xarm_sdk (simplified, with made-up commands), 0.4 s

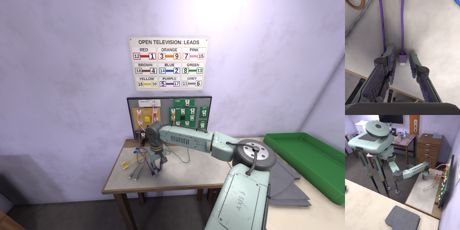R 678 49 24, 0 1 -100, 50 -87 -1, 26. Base. Head -3 27. Camera 247 -5 565, 89 -5 -45, -5 -100 0
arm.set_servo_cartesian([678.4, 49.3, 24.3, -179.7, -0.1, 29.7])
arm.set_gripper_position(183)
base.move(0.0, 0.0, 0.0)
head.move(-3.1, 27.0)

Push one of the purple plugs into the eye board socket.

arm.set_servo_cartesian([676.6, 49.2, 21.1, -179.5, 0.3, 30.0])
arm.set_gripper_position(2)
base.move(0.1, 0.0, 0.0)
